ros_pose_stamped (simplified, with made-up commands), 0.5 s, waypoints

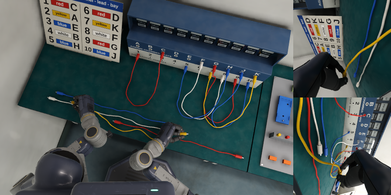R 335 -93 76, 24 -79 -56, 96 27 3, 1, tips 14 35 125, 16 58 127, 6 44 65, -10 40 58, -21 41 53. L 332 379 77, 3 83 -56, -100 1 -3, 1, tips 14 -34 125, 16 -57 126, 6 -44 65, -10 -41 58, -22 -41 52. Base. Camera 149 -10 1148, 27 9 -96, 29 -96 -1
right_pose: {position: {x: 0.3354, y: -0.0927, z: 0.0765}, orientation: {x: 0.540, y: 0.699, z: -0.272, w: 0.381}}
right_gripper: {position: 0.0011}
right_thumb: {thumb_x: 0.0139, thumb_y: 0.0350, thumb_z: 0.1248}
right_index: {index_x: 0.0159, index_y: 0.0578, index_z: 0.1266}
right_middle: {middle_x: 0.0065, middle_y: 0.0443, middle_z: 0.0646}
right_ring: {ring_x: -0.0097, ring_y: 0.0405, ring_z: 0.0578}
right_little: {little_x: -0.0214, little_y: 0.0405, little_z: 0.0525}
left_pose: {position: {x: 0.3319, y: 0.3786, z: 0.0766}, orientation: {x: -0.626, y: 0.623, z: 0.320, w: 0.343}}
left_gripper: {position: 0.0012}
left_thumb: {thumb_x: 0.0143, thumb_y: -0.0343, thumb_z: 0.1246}
left_index: {index_x: 0.0157, index_y: -0.0573, index_z: 0.1263}
left_middle: {middle_x: 0.0062, middle_y: -0.0437, middle_z: 0.0654}
left_ring: {ring_x: -0.0098, ring_y: -0.0405, ring_z: 0.0581}
left_little: {little_x: -0.0215, little_y: -0.0409, little_z: 0.0524}
base: {forward: 0.0000, left: 0.0000, turn_left: 0.000}

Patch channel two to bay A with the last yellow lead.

right_pose: {position: {x: 0.3989, y: -0.0317, z: 0.1229}, orientation: {x: 0.397, y: 0.789, z: -0.194, w: 0.426}}
right_gripper: {position: 0.0000}
right_thumb: {thumb_x: 0.0164, thumb_y: 0.0523, thumb_z: 0.1193}
right_index: {index_x: 0.0186, index_y: 0.0408, index_z: 0.1203}
right_middle: {middle_x: 0.0065, middle_y: 0.0453, middle_z: 0.0635}
right_ring: {ring_x: -0.0106, ring_y: 0.0424, ring_z: 0.0562}
right_little: {little_x: -0.0213, little_y: 0.0411, little_z: 0.0519}
left_pose: {position: {x: 0.3943, y: 0.3495, z: 0.1238}, orientation: {x: -0.625, y: 0.624, z: 0.318, w: 0.344}}
left_gripper: {position: 0.0000}
left_thumb: {thumb_x: 0.0158, thumb_y: -0.0498, thumb_z: 0.1194}
left_index: {index_x: 0.0182, index_y: -0.0419, index_z: 0.1204}
left_middle: {middle_x: 0.0062, middle_y: -0.0450, middle_z: 0.0627}
left_ring: {ring_x: -0.0101, ring_y: -0.0422, ring_z: 0.0564}
left_little: {little_x: -0.0216, little_y: -0.0421, little_z: 0.0511}
base: {forward: 0.0001, left: 0.0000, turn_left: 0.000}
